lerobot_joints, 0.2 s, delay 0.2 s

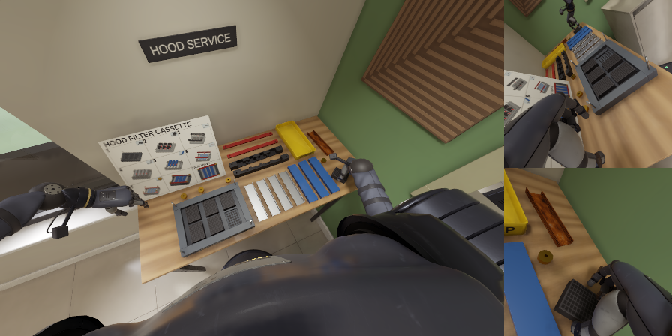R joints -15 28 22 91 8 -56 41, 373 -572 34, 0 0 -100, 61 -80 0, 42, tips 15 8 124, 15 86 125, 6 44 74, -10 40 66, -22 39 60. L joints 69 69 -102 90 126 -48 -89, 439 329 137, 0 0 -100, -7 100 0, 40, tips 15 -9 124, 15 -84 126, 6 -44 74, -10 -40 66, -21 -39 60. Torso joints 931. Base. Head -18 58. Camera 116 -21 747, 50 -16 -85, -31 -95 0
{"right_j1.pos": -15.4, "right_j2.pos": 27.5, "right_j3.pos": 22.5, "right_j4.pos": 90.6, "right_j5.pos": 7.5, "right_j6.pos": -56.3, "right_j7.pos": 41.0, "right_grip.pos": 44, "right_thumb_x.pos": 14.8, "right_thumb_y.pos": 7.8, "right_thumb_z.pos": 124.4, "right_index_x.pos": 14.8, "right_index_y.pos": 85.7, "right_index_z.pos": 125.2, "right_middle_x.pos": 6.3, "right_middle_y.pos": 43.6, "right_middle_z.pos": 74.4, "right_ring_x.pos": -10.0, "right_ring_y.pos": 40.2, "right_ring_z.pos": 66.4, "right_little_x.pos": -21.6, "right_little_y.pos": 38.7, "right_little_z.pos": 60.0, "left_j1.pos": 68.6, "left_j2.pos": 68.6, "left_j3.pos": -101.7, "left_j4.pos": 89.7, "left_j5.pos": 126.1, "left_j6.pos": -48.4, "left_j7.pos": -89.1, "left_grip.pos": 41, "left_thumb_x.pos": 15.1, "left_thumb_y.pos": -9.2, "left_thumb_z.pos": 124.3, "left_index_x.pos": 14.8, "left_index_y.pos": -84.0, "left_index_z.pos": 125.7, "left_middle_x.pos": 6.2, "left_middle_y.pos": -43.7, "left_middle_z.pos": 73.8, "left_ring_x.pos": -9.6, "left_ring_y.pos": -40.0, "left_ring_z.pos": 66.2, "left_little_x.pos": -21.0, "left_little_y.pos": -39.0, "left_little_z.pos": 59.6, "t1.pos": 930.6, "forward.pos": 0.0, "left.pos": 0.0, "turn_left.pos": 0.0, "pan.pos": -18.1, "tilt.pos": 58.0}

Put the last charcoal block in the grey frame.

{"right_j1.pos": -14.8, "right_j2.pos": 27.0, "right_j3.pos": 22.2, "right_j4.pos": 89.1, "right_j5.pos": 6.5, "right_j6.pos": -55.3, "right_j7.pos": 41.4, "right_grip.pos": 36, "right_thumb_x.pos": 14.8, "right_thumb_y.pos": 11.8, "right_thumb_z.pos": 124.4, "right_index_x.pos": 14.8, "right_index_y.pos": 79.7, "right_index_z.pos": 125.2, "right_middle_x.pos": 6.2, "right_middle_y.pos": 43.6, "right_middle_z.pos": 74.8, "right_ring_x.pos": -10.1, "right_ring_y.pos": 41.0, "right_ring_z.pos": 65.9, "right_little_x.pos": -21.4, "right_little_y.pos": 38.7, "right_little_z.pos": 60.1, "left_j1.pos": 68.6, "left_j2.pos": 68.6, "left_j3.pos": -101.7, "left_j4.pos": 89.7, "left_j5.pos": 126.2, "left_j6.pos": -48.4, "left_j7.pos": -89.1, "left_grip.pos": 41, "left_thumb_x.pos": 15.0, "left_thumb_y.pos": -8.9, "left_thumb_z.pos": 124.3, "left_index_x.pos": 14.8, "left_index_y.pos": -84.2, "left_index_z.pos": 125.7, "left_middle_x.pos": 6.3, "left_middle_y.pos": -43.5, "left_middle_z.pos": 73.4, "left_ring_x.pos": -9.7, "left_ring_y.pos": -40.0, "left_ring_z.pos": 65.8, "left_little_x.pos": -21.0, "left_little_y.pos": -38.6, "left_little_z.pos": 60.0, "t1.pos": 930.7, "forward.pos": 0.0, "left.pos": 0.0, "turn_left.pos": 0.0, "pan.pos": -18.2, "tilt.pos": 57.9}
